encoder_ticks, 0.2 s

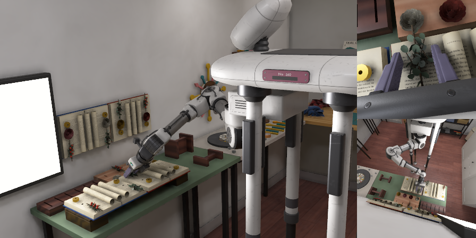R joints 42 103 -109 129 41 -70 -78, 745 118 85, 70 1 -72, 2 -100 0, 44. Torso joints 550. Base. Camera -456 1153 723, 64 -73 -25, -76 -65 -5
2525,3220,810,3513,2516,1252,1163,44,550,0,0,2048

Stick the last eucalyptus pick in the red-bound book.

2531,3238,831,3516,2545,1253,1151,44,550,0,0,2048
